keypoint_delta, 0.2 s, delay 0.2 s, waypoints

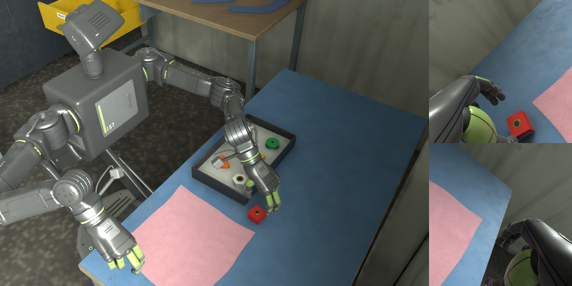R -214 842 486, 0 100 0, 79 0 -62, 57, tips 15 11 124, 24 82 125, 6 83 125, -10 40 66, -22 39 59. L 126 904 698, 0 100 0, -72 0 69, 59, tips 15 -10 125, 24 -84 126, 7 -84 125, -10 -40 66, -21 -39 59. Base. Camera 983, 0 69 72, 100 0 0

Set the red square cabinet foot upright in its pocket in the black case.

R500500500497501502504501496t500499500i500501500r500500500l500500500 L500530501506499493495499506t500492500i499505500m500503500r500500499l500499499 B500501500
